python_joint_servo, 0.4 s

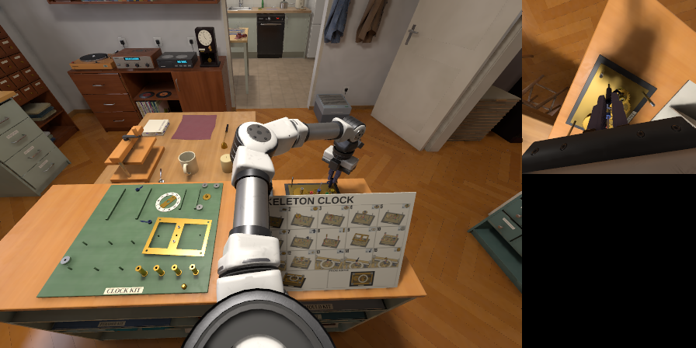R joints -6 98 106 74 77 77 -17, 782 -299 95, 0 0 -100, -73 -68 0, 11. Torso joints 669. Base. Camera 251 -2 662, 70 -2 -71, -3 -100 0
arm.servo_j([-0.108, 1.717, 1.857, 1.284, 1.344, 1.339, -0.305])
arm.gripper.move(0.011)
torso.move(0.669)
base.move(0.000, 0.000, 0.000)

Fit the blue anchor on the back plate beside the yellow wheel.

arm.servo_j([-0.104, 1.702, 1.868, 1.279, 1.356, 1.325, -0.305])
arm.gripper.move(0.000)
